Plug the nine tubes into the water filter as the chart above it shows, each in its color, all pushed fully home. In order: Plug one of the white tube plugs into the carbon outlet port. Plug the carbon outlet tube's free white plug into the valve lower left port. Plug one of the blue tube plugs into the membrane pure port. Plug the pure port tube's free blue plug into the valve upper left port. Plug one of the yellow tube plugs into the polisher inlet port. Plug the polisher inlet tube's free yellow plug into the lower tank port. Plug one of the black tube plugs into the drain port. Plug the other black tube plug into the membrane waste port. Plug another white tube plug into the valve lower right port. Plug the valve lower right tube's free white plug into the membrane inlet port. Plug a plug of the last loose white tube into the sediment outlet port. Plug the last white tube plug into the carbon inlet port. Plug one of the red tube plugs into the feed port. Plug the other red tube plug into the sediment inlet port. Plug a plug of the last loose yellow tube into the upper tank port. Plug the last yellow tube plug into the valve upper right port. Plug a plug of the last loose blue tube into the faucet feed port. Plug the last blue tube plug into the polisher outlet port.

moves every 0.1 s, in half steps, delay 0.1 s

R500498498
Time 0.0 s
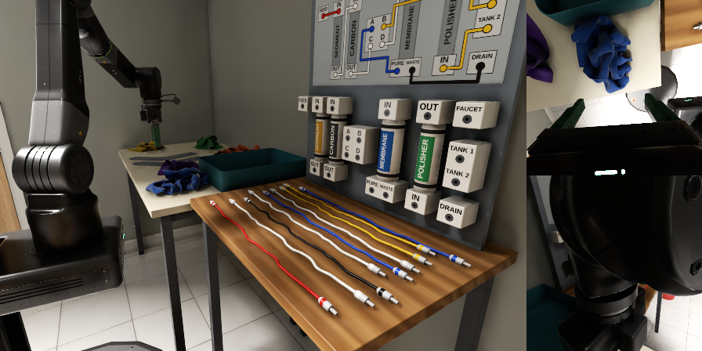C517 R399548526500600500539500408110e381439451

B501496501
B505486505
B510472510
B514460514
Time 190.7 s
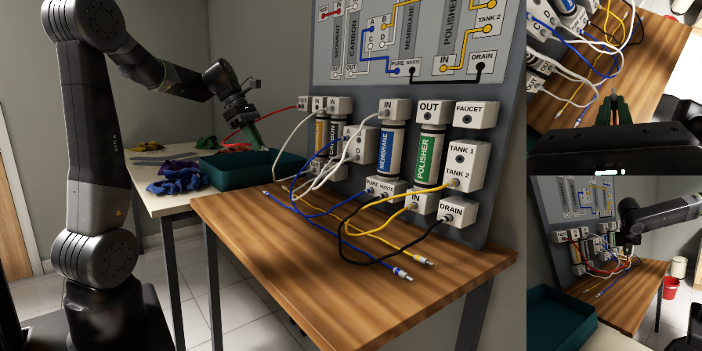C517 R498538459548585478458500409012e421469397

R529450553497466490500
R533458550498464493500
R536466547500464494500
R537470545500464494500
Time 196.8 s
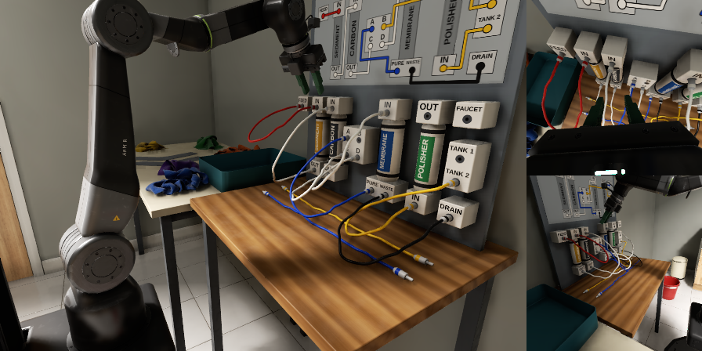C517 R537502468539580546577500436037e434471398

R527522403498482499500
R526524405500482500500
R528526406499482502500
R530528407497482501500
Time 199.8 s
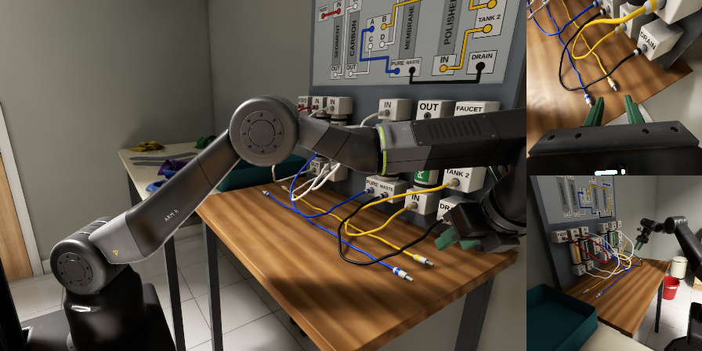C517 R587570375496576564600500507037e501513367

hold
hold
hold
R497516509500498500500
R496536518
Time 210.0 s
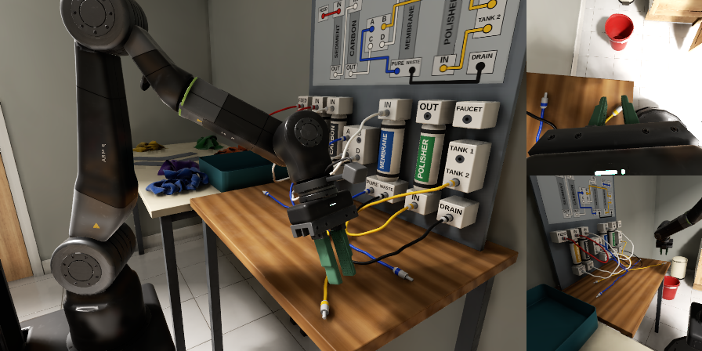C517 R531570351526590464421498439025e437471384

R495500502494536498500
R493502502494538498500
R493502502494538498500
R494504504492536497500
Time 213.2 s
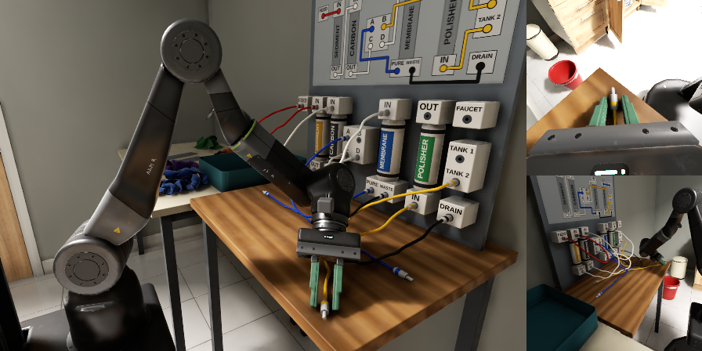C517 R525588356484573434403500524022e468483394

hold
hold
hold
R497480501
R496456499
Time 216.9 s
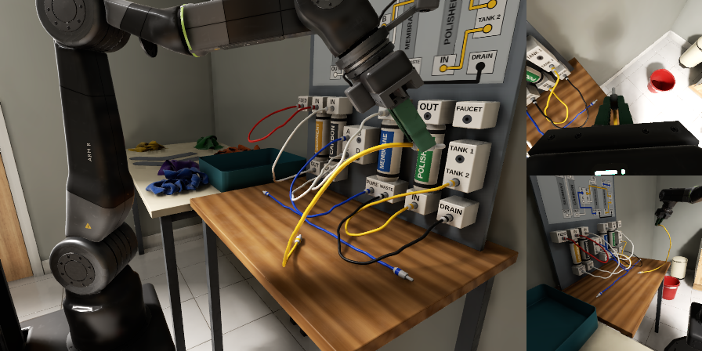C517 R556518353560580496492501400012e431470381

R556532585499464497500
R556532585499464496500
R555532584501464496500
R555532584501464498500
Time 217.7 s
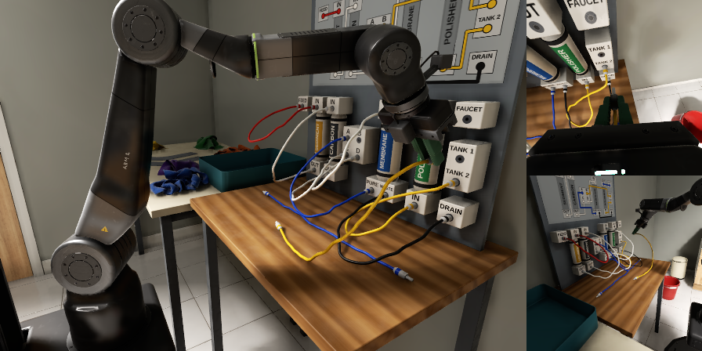C517 R582533389556578528544500410012e455476384

R559514549501490498500
R551508536501496498500
R540502525
R527498519
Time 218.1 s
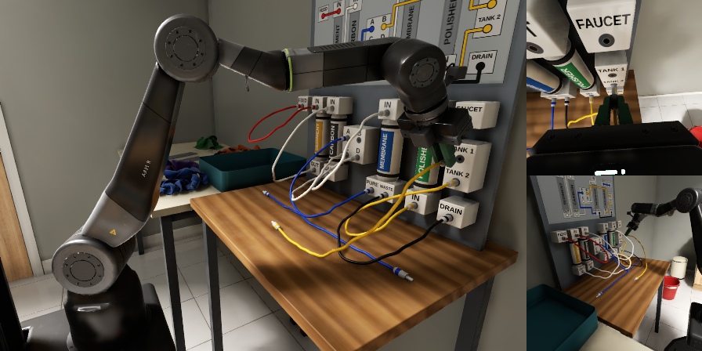C517 R594536400555578532550500413012e468483388

R514496509
hold
hold
hold
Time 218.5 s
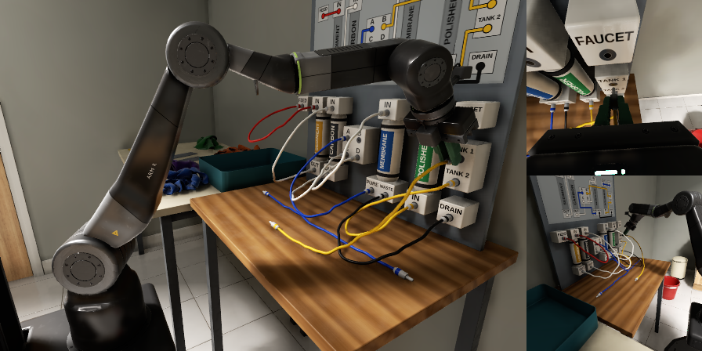C517 R597536401555577532550500413012e472485389

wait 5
R503498503
R510498508
R514498509
R514496509
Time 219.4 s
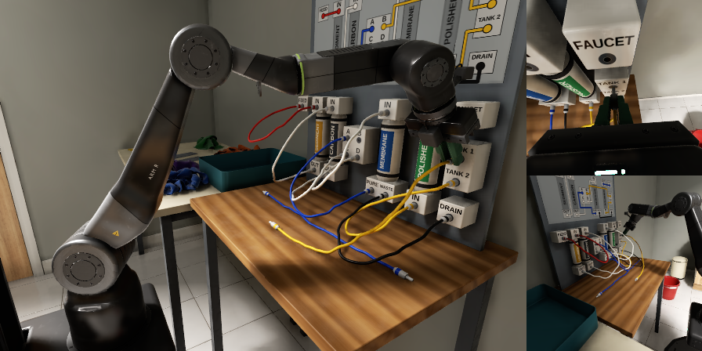C517 R599536402555577532550500413012e473486389

R509498505
hold
R505498504
hold
R507498505
R514500509501500496500
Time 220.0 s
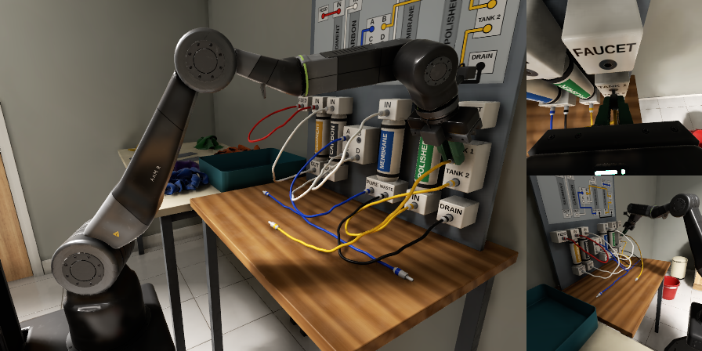C517 R600536403554578532550500413012e475487390

R522502516502500494500
R527502519503502492500
R534504523
R536504524
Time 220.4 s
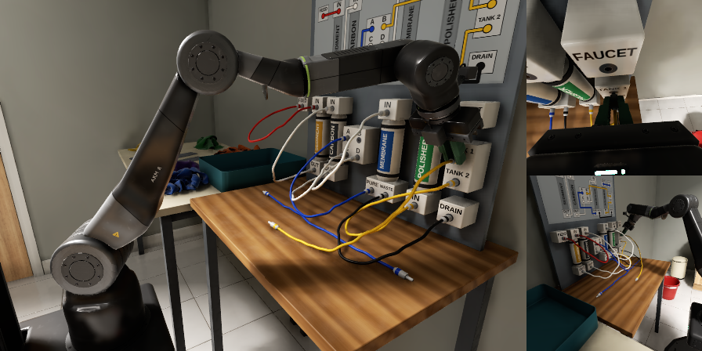C517 R601536403554578532550500413012e477488390

hold
R519502513
R507500505502500494514
R500498500501500496500
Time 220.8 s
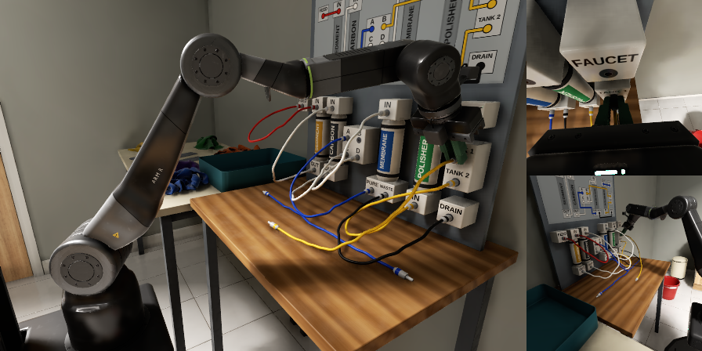C517 R602536404554578531550500413012e478489391

R494498498
R494498500
R494496500501500498500
hold
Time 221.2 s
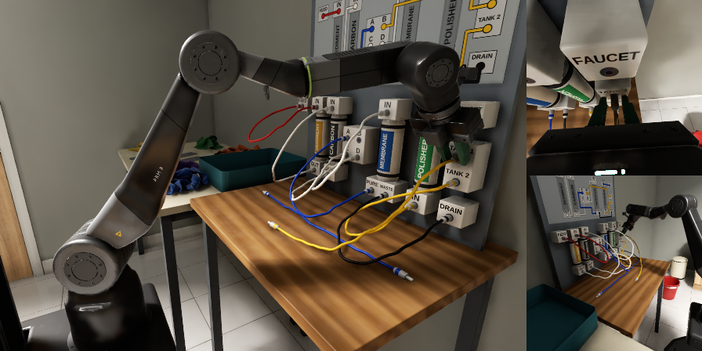C517 R602536404555577531550500413026e476488390

hold
hold
hold
hold
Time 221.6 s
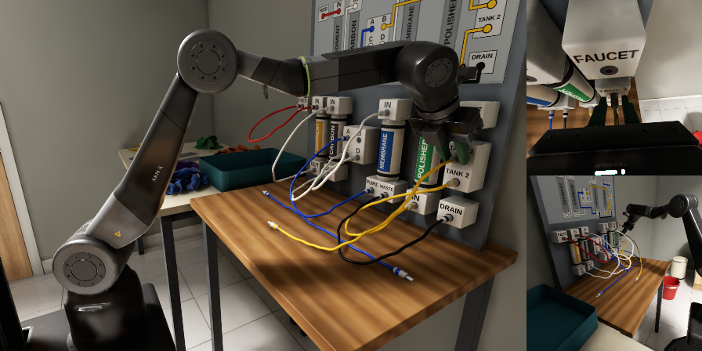C517 R602536404555577531550500413026e476487390

R484486492
R463474484500498500500
R434468482500490500500
R412472485500482500500
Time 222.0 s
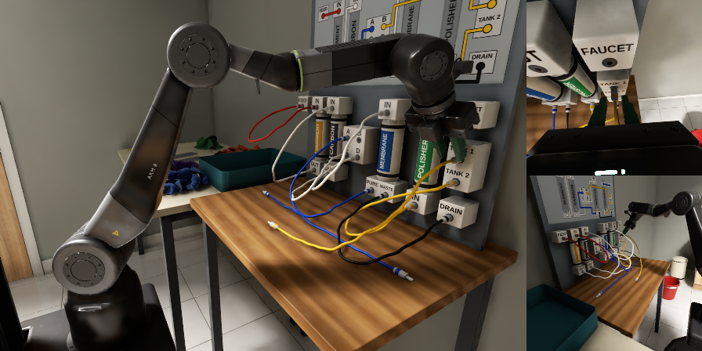C517 R596532401554577532551500414026e472485389

R398482488501476498500
R393492495501472498500
R393494497502470501500
R391496496502468501500
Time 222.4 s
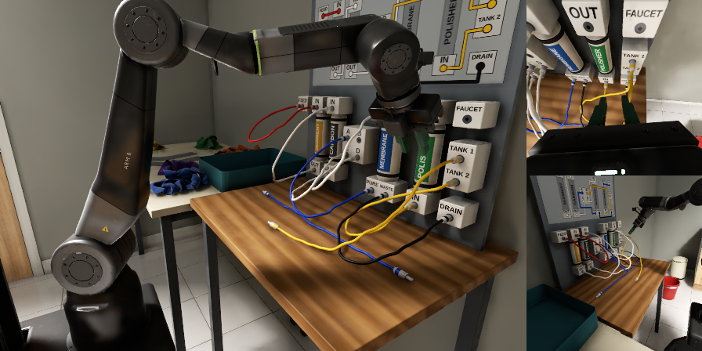C517 R574529399548576543566500425026e455476385

R390500498500468500500
R390506503500468500500
R394516510500466500500
R396524517500464500500
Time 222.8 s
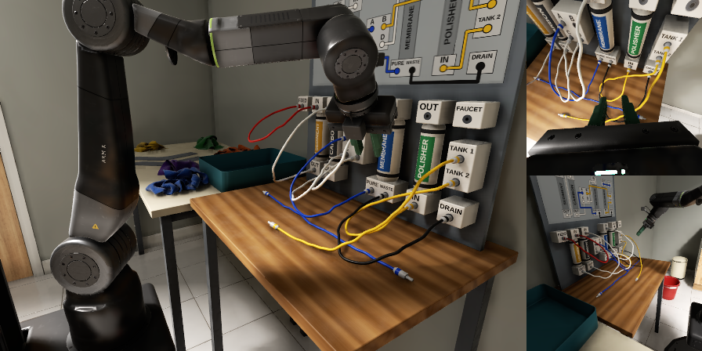C517 R550530399537576554582500443026e439471383

R399534525500462500500
R404544529501462503500
R412552536501462503500
R419558541500464500500
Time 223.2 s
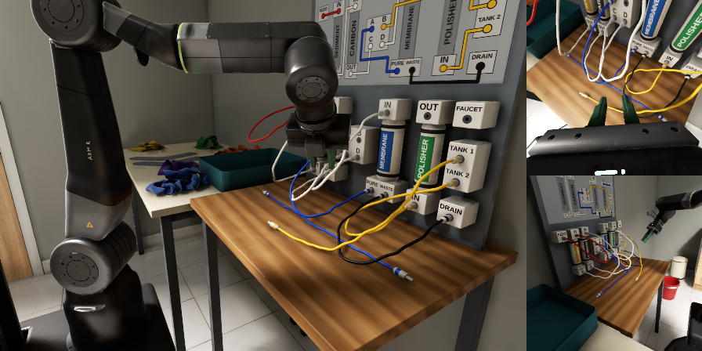C517 R529539404521575563595500468026e428469383

R424562545498464499500
R430566547499464502500
R435568549499464502500
R441570551500464500500
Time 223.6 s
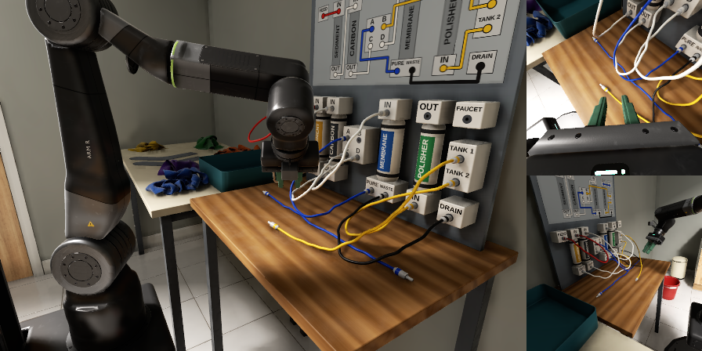C517 R512553414503575566600500495026e426469383

R451568552500464500500
R463564555497464501500
R482558555497464501500
R502550554498466499500
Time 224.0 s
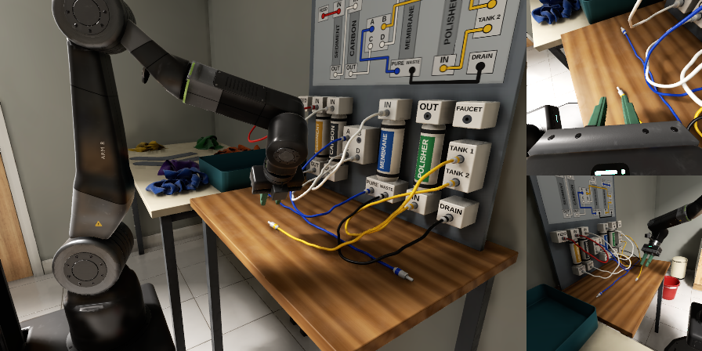C517 R503568426485576563597500523026e432470386

R518534543498474499500
R525518530498482499500
R515506516
R504502506
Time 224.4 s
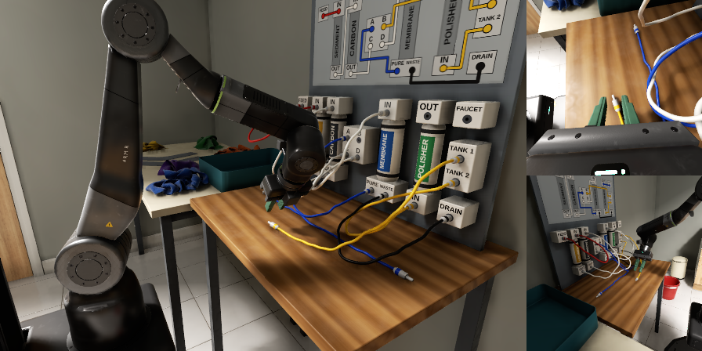C517 R507575435474577558591500541026e446473392

hold
hold
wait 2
R499498497
hold
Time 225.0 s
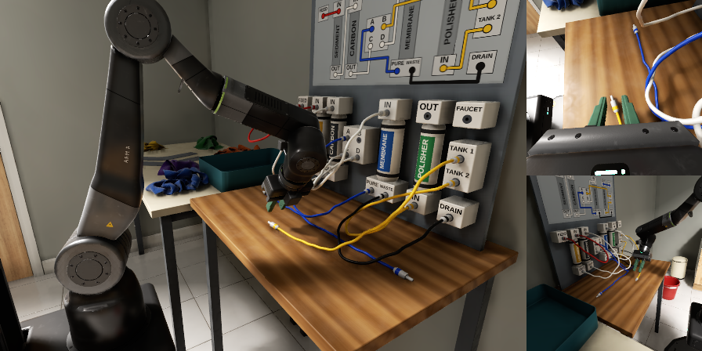C517 R507575435474577559592500540026e447474392

hold
R500500500
hold
hold
R497512501504496501500
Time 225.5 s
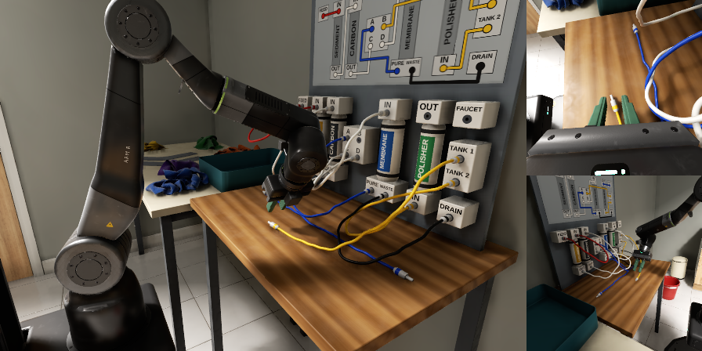C517 R507575435474577559592500540026e447474392

R496526501508490503500
R497540501509488503500
R497548501509490505500
R496544501
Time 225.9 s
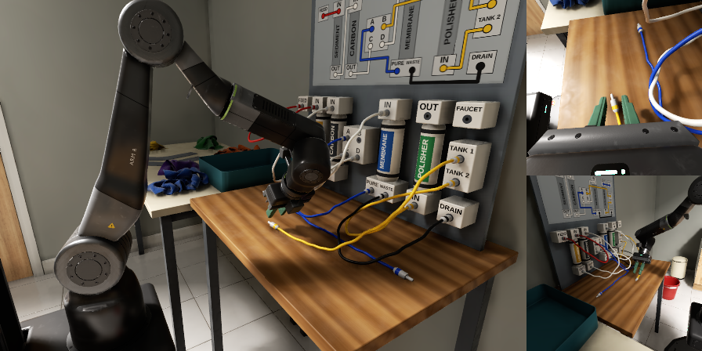C517 R507580435469574560589500545026e454476393

R496532499502498501500
R498518499
R500508500
hold
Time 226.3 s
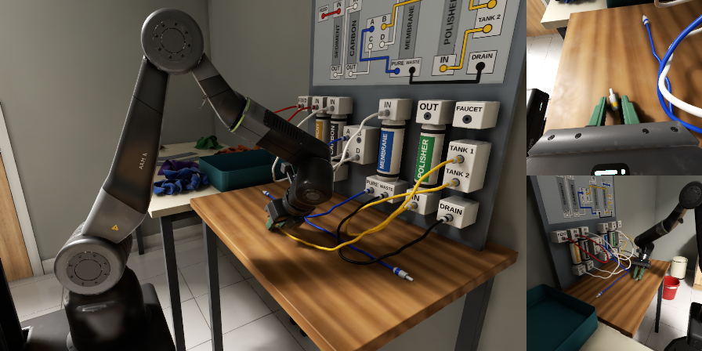C517 R507588435466571561588500548026e460479394

R498500499500500500474
hold
hold
hold
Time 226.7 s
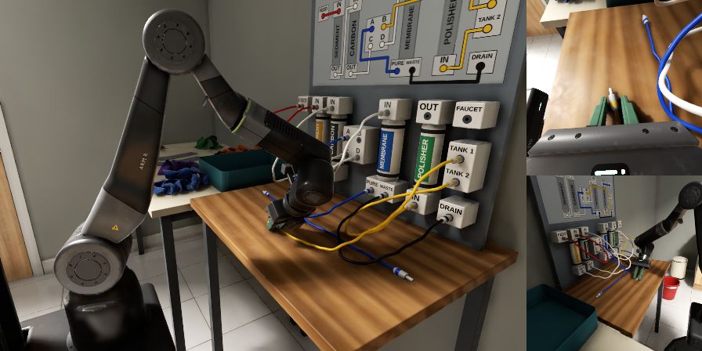C517 R507588435467571562588500548014e461479394

hold
hold
hold
R496480501
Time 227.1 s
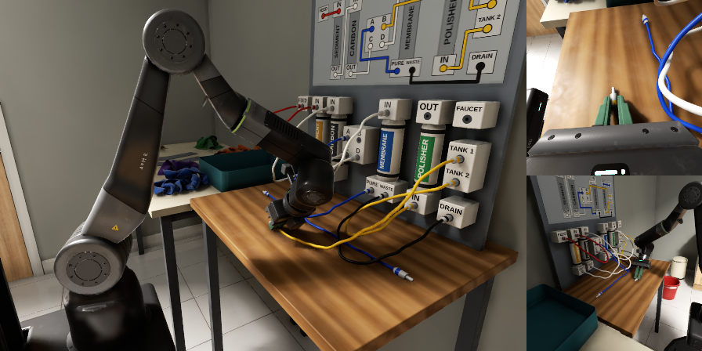C517 R507588435467571562588500548012e461479394

R494456498498500499500
R488432487496508499500
R477424475494518498500
R465440462492526497500
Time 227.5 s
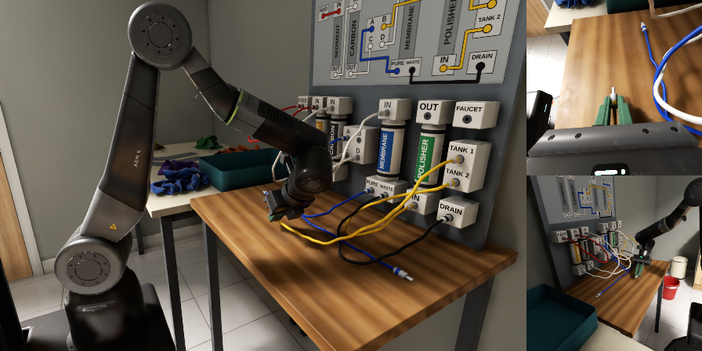C517 R506580434468572561589501546012e453476392

R460466453491532497500
R458482453491534497500
R463484457490534498500
R476476468492534499500
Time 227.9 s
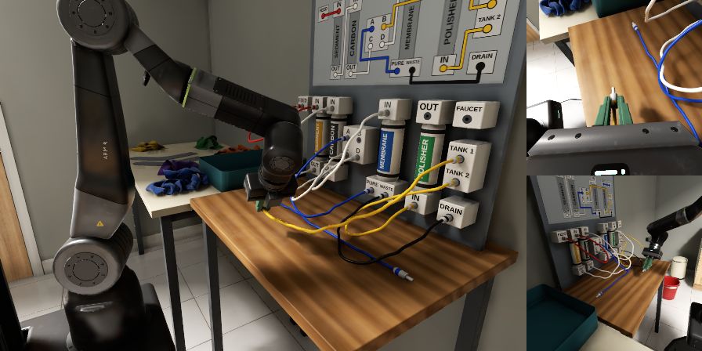C517 R497571424485577562597500524012e431470386

R491464484494534498500
R516448508498536499500
R538436529501536498500
R554438539503534499500
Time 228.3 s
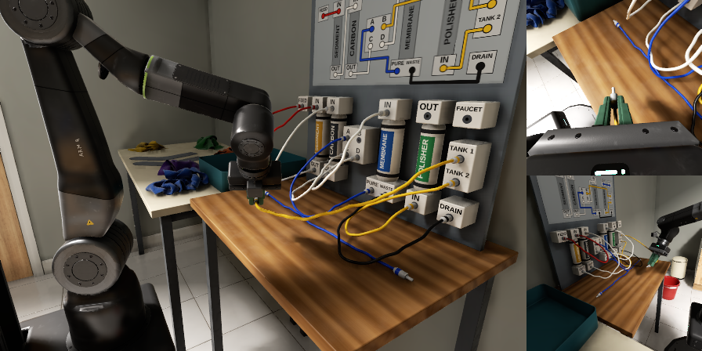C517 R496563421502580561600500497012e414468383

R561446544505536498500
R566456546505536498500
R567460544505536498500
R567466544506536496500
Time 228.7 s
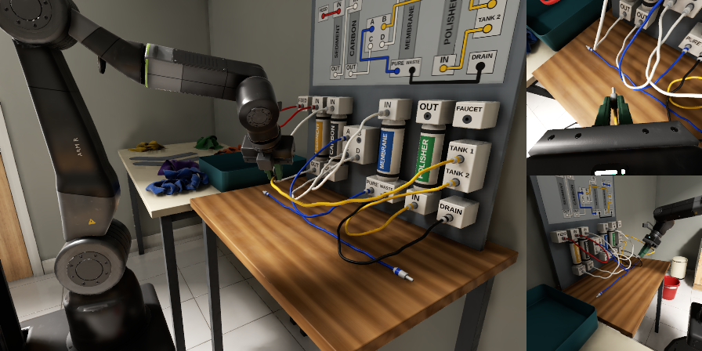C517 R509551430519578559595499470012e412468382

R566468541506536496500
R567472539506536496500
R567474539503538497500
R567474539503538497500
